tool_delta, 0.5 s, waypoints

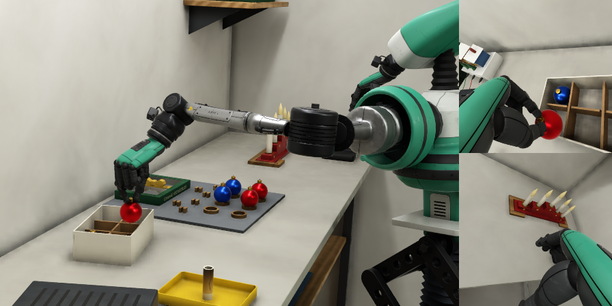R 448 372 2211, 0 100 0, -65 0 76, 96, tips 15 -12 123, 21 106 124, 4 106 125, -13 107 122, -28 104 102. L -200 467 1513, -2 100 -2, 86 3 51, 1, tips 15 -35 124, 16 -57 125, 6 -45 63, -10 -43 56, -22 -41 51. Base. Camera 609, 1 23 97, 100 -4 0

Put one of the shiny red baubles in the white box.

R500500500t500500500 L491472501500500495499t501495499i501505499m500500500r500501500l501500500 B500500500
